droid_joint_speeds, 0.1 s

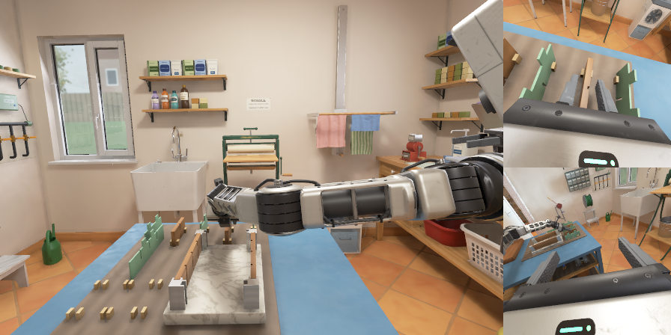R joints -3 66 42 143 -67 51 -5, 327 -182 322, 57 81 -17, 82 -57 0, 110. L joints 69 78 -78 69 -57 36 -45, 563 526 68, 76 -22 -62, -28 -96 0, 34. Torso joints 377. Base. Camera -312 688 403, 95 -27 -17, -28 -96 -2

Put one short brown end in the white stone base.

[0.00, -0.01, 0.00, 0.00, 0.00, 0.00, -0.01, 0.00, -0.09, -0.01, -0.01, 0.00, 0.08, -0.08, -0.08, 0.69, 0.000, 0.000, 0.000, 0.00]
